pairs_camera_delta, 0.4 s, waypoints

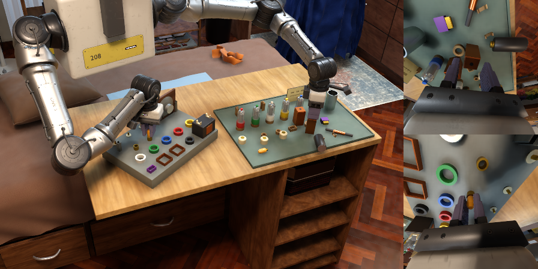R -180 -13 1559, -1 78 62, -97 -15 17, 14. L 403 -83 1638, -1 78 62, -24 60 -76, 44. Base. Camera 1829, 1 -78 -62

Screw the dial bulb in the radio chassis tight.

R: position x=+0 y=+0 z=+0 rotation rx=-0.1 ry=+7.0 rz=+5.6 grip=+10 | L: position x=+0 y=+0 z=+0
